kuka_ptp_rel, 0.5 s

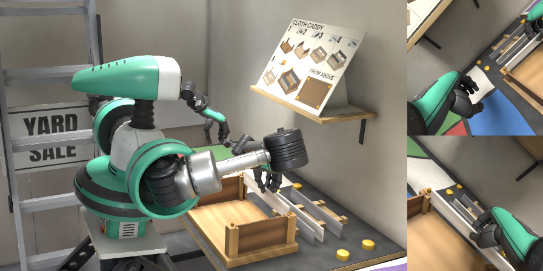R joints 116 23 -113 114 -126 62 -87, 483 43 945, 9 4 -99, 97 23 10, 0, tips 15 40 124, 20 56 126, 5 53 125, -13 49 121, -28 51 109. L joints 92 97 -73 129 83 -65 25, 428 327 1028, 0 0 -100, -98 18 0, 30, tips 15 -25 125, 21 -70 126, 4 -70 125, -13 -69 121, -28 -72 109. Torso joints 242. Base. Camera -305 -1227 1660, 38 86 -34, 92 -40 2

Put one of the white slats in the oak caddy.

R: PTP_REL {A1 -1.29, A2 -0.36, A3 -0.85, A4 -0.25, A5 -1.91, A6 -0.35, A7 1.07}
R: SET_thumb({thumb_x -1.1, thumb_y -0.1, thumb_z 0.0})
R: SET_middle({middle_x -0.3, middle_y 1.0, middle_z 0.6})
L: GRIP(30.4)
